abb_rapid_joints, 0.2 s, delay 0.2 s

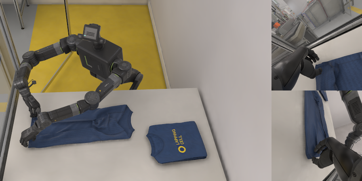R joints 81 38 -61 85 93 -68 -62, 600 -126 841, 35 3 -94, -8 100 0, 20, tips 15 30 124, 21 65 125, 4 65 125, -13 61 122, -28 63 109. L joints 97 1 -79 29 83 -51 -7, 758 5 842, 6 -3 -100, -83 55 -7, 29, tips 15 -25 124, 21 -68 125, 4 -69 125, -13 -69 122, -28 -71 109. Torso joints 172. Base. Camera 1244 970 2465, -57 -31 -76, -55 83 8
T_ROB_R: MoveAbsJ [80.6,38.2,-60.8,85.2,93.1,-68.1,-62.2], vmax, fine, tool0;
T_ROB_R: g_MoveTo 20.2;
T_ROB_R: Set_thumb [15.4,30.0,123.6];
T_ROB_R: Set_index [20.9,65.1,125.1];
T_ROB_R: Set_middle [3.9,65.3,124.5];
T_ROB_R: Set_ring [-12.8,61.3,121.5];
T_ROB_R: Set_little [-27.7,62.9,109.4];
T_ROB_L: MoveAbsJ [96.6,0.8,-79.0,29.5,82.9,-51.1,-7.0], vmax, fine, tool0;
T_ROB_L: g_MoveTo 28.5;
T_ROB_L: Set_thumb [15.2,-25.1,124.1];
T_ROB_L: Set_index [21.1,-68.5,125.5];
T_ROB_L: Set_middle [4.3,-68.7,125.4];
T_ROB_L: Set_ring [-12.8,-68.6,121.9];
T_ROB_L: Set_little [-27.6,-71.1,109.1];
Set_torso [171.8];
Set_base [0.0,0.0,0.0];

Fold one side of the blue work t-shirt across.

T_ROB_R: MoveAbsJ [81.3,36.4,-61.1,83.4,95.3,-71.3,-61.0], vmax, fine, tool0;
T_ROB_R: g_MoveTo 27.5;
T_ROB_R: Set_thumb [15.4,25.6,124.3];
T_ROB_R: Set_index [20.9,68.0,125.0];
T_ROB_R: Set_middle [3.9,68.4,125.5];
T_ROB_R: Set_ring [-12.8,68.6,121.5];
T_ROB_R: Set_little [-27.6,71.2,109.4];
T_ROB_L: MoveAbsJ [96.8,1.1,-77.5,28.0,84.9,-54.7,-12.3], vmax, fine, tool0;
T_ROB_L: Set_thumb [15.1,-24.8,124.5];
T_ROB_L: Set_index [21.1,-68.3,125.4];
T_ROB_L: Set_middle [4.3,-69.3,125.2];
T_ROB_L: Set_ring [-12.8,-68.4,121.8];
T_ROB_L: Set_little [-27.5,-71.1,108.9];
Set_base [0.2,0.0,0.0];
